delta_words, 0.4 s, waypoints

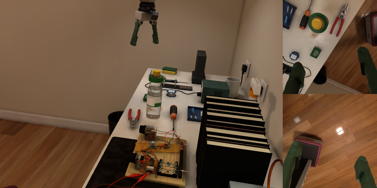R -528 246 294, 0 100 0, -82 0 -57, 100. L 27 211 1089, 0 100 0, -82 0 -57, 100. Camera 537, 2 38 92, 100 -6 0

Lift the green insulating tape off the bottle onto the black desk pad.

R down 37 tipaway 0 L left 1 down 36 tipaway 0
